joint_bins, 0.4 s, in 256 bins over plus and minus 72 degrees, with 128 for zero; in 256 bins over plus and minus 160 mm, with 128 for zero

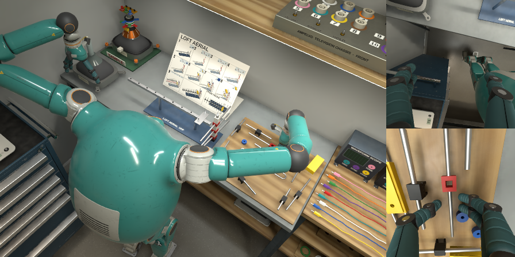R joints 73 77 -76 76 96 -70 24, 503 -470 26, 0 0 -100, 98 -17 0, 31, tips 0 -26 145, 12 22 147, -12 23 147. L joints 94 130 -51 135 -50 100 -55, 215 377 334, 0 0 -100, 0 -100 0, 126, tips 0 75 145, 12 -74 147, -12 -74 147. Torso joints 465. Base. Camera -432 -409 1186, 57 24 -78, 46 -89 6

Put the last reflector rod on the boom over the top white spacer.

132 131 130 132 129 122 130 62 128 128 128 128 128 128 128 128 128 128 128 128 128 128 128 128 255 128 128 128 128 128 128 128 128 128 128 128 128 128
